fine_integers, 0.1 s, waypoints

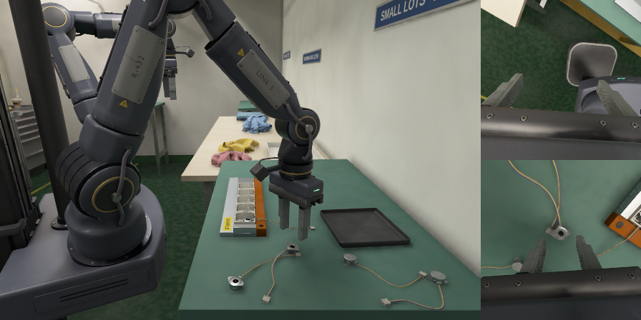R 417 -277 936, 0 0 -100, -20 98 0, 44. L 290 338 1184, 0 0 -100, 0 -100 0, 110. Base. Camera 106 -736 1259, 37 88 -29, 92 -39 -2
41708,-27724,93642,3081,-31237,50,4410,28954,33837,118362,31406,0,-37,11000,0,0,0

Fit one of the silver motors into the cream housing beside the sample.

41643,-27686,91707,3083,-31238,46,4410,28944,33874,118355,31408,1,-18,11000,6,20,6
